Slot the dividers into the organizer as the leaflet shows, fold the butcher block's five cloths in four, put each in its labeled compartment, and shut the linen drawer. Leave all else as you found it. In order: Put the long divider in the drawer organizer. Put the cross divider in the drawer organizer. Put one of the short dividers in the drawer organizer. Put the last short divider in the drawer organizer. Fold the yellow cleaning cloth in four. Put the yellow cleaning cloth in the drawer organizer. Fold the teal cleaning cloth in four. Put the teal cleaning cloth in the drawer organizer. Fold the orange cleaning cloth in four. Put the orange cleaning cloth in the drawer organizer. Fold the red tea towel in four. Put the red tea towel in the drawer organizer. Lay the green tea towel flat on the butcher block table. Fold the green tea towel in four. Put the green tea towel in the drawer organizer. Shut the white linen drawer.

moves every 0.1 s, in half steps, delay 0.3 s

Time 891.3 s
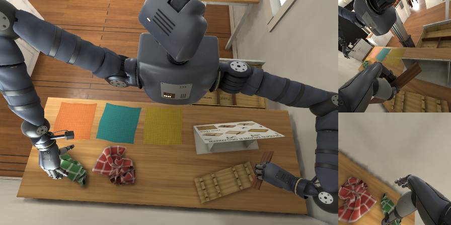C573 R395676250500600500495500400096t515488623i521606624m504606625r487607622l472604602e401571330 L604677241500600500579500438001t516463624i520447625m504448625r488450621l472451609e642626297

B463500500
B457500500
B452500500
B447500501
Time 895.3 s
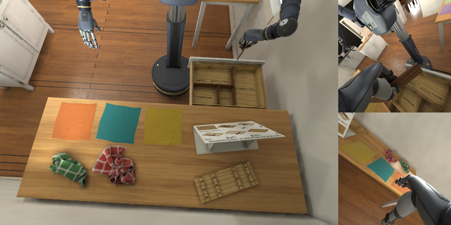C573 R402676414500600500496500400096t515488623i521606624m504606625r487607622l472604602e409571494 L611679406500600500580500440001t515463624i522447625m504448625r487449621l473450609e651627463

L474570521498482499500
L473574523500480500500
L473574523501480498500
L474574524499482497500
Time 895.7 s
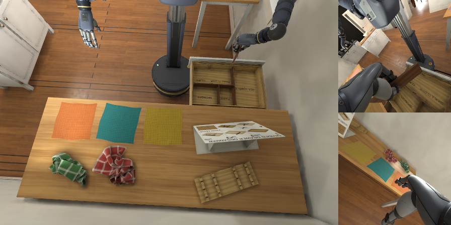C573 R402675415500600500496500400096t515488623i521606624m504606625r487607622l472604602e409571494 L607690410502600500586499448001t515463624i522447625m504448625r487449621l473450609e652629465

L474574524498482499500e504510508
L473576523498480499500e503508502
L473574523498480499500
L474574521498484499500
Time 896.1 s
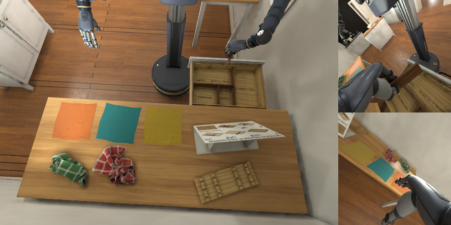C573 R402675415500600500496500400096t515488623i521606624m504606625r487607622l472604602e409571494 L602707415503600501592498461001t515463624i522447625m504448625r487449621l473450609e653633468

L477576520500486500500
L482578519500486500500
L484578516498488499500
L488578514498490499500e489516473
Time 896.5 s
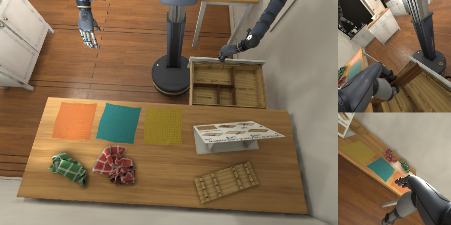C573 R402675415500600500496500400096t515488623i521606624m504606625r487607622l472604602e409571494 L596723419504600501596496473001t515463624i522447625m504448625r487449621l473450609e653636468

L491578513500492500500
L493578510
L495580511500498500500
L497576508
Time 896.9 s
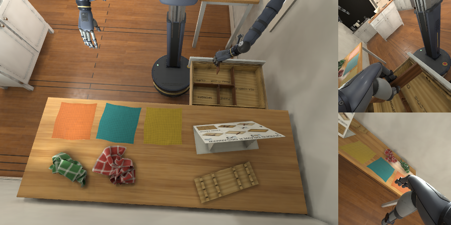C573 R402675415500600500496500400096t515488623i521606624m504606625r487607622l472604602e409571494 L593740423505600502598496482001t515463624i522447625m504448625r487449621l473450609e651640463

L498568506t498486495i498511496
L499554504
L501540503
L501528503e489516488
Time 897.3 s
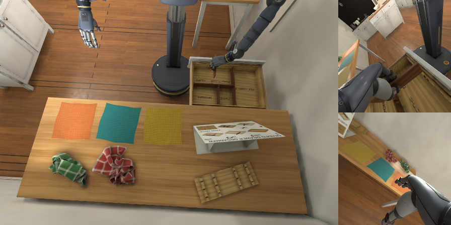C573 R402675415500600500496500400096t515488623i521606624m504606625r487607622l472604602e409571494 L592757425505600502598496483001t515463624i522447625m504448625r487449621l473450609e647648457

L501520503
L500510500
hold
hold
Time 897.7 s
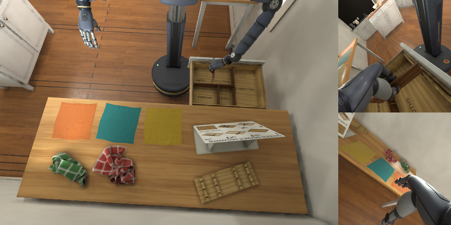C573 R402675415500600500496500400096t515488623i521606624m504606625r487607622l472604602e409571494 L592765425504600502598496483001t515464624i520447626m504448625r487449621l473450609e644654454

hold
L500504500499498502500
L500510500
L502514501496498502500
L502516501495498504500
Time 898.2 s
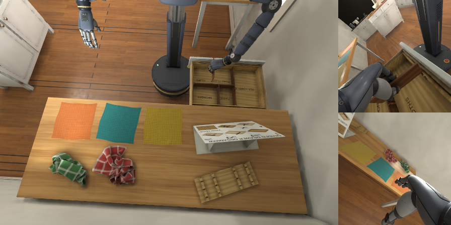C573 R402675415500600500496500400096t515488623i521606624m504606625r487607622l472604602e408571494 L592766425504600502599496483001t515464624i520447626m504448625r487449621l473450609e643654453

L502516501
L500514500498498503500
L500512500498498503500
L500510500
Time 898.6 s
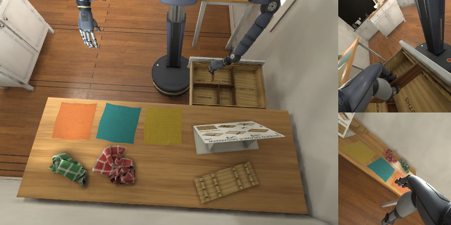C573 R402675415500600500496500400096t515488623i521606624m504606625r487607622l472604602e408571494 L592770425502600499599498485001t515464624i520447626m504448625r487449621l473450609e643657455

L500506500497500501500
hold
hold
hold
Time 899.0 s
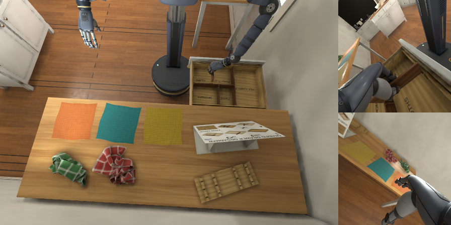C573 R402675415500600500496500400096t515488623i521606624m504606625r487607622l472604602e408571494 L592772425501600498599499486001t515464624i520447626m504448625r487449621l473450609e643659455

L500502500502500501500
L500506500
L499510502501500503500
L499510502
L499510502
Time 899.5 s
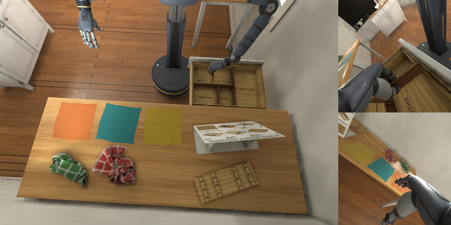C573 R402675415500600500496500400096t515488623i521606624m504606625r487607622l472604602e408570494 L592772425500600498599499486001t515464624i520447626m504448625r487449621l473450609e643660456

L499508502
L500506500
L501506498502502501500
L501506498504502501500
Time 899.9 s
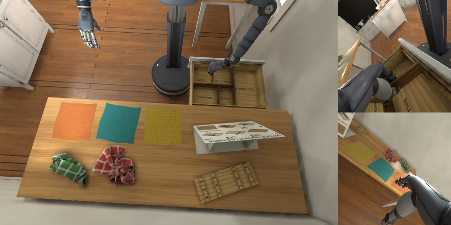C573 R402675415500600500496500400096t515488623i521606624m504606625r487607622l472604602e408570494 L592774425499600498599501486001t515464624i520447626m504448625r487449621l473450609e642662456

L500506500
L500506500503498499500
L500504500t500486495r500501500
L500502500
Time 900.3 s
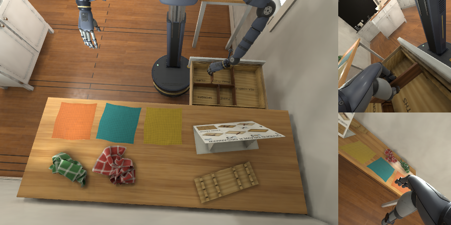C573 R402675415500600500496500400096t515488623i521606624m504606625r487607622l472604602e409570494 L592776425499600500599501485001t515464624i520447626m504448625r487449621l473450609e641663455

hold
hold
hold
L500504500
